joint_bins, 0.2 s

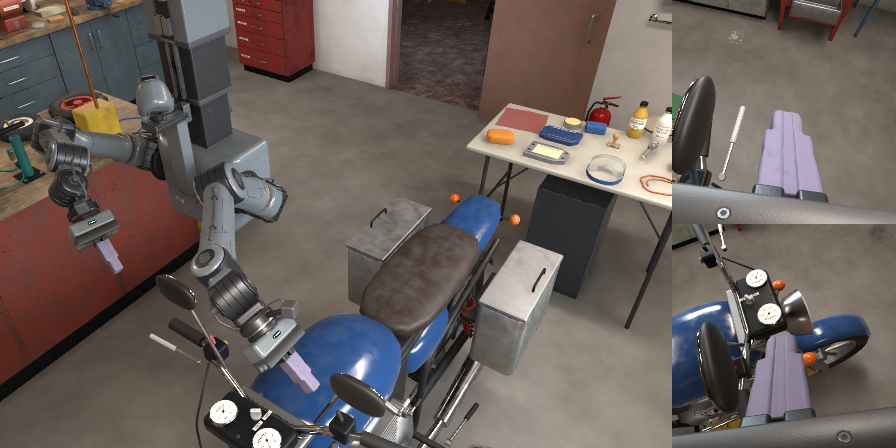R joints 123 5 -90 75 -45 28 -72, 510 218 626, 16 75 -65, 98 -21 0, 0. L joints 135 12 133 55 -22 50 33, 523 766 630, 0 76 -65, 100 1 0, 0. Torso joints 497. Base. Camera 1004 1169 1466, -65 -46 -61, -57 82 -1

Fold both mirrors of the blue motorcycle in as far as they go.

118 128 127 143 133 111 132 3 129 135 129 135 132 119 129 0 128 128 128 128
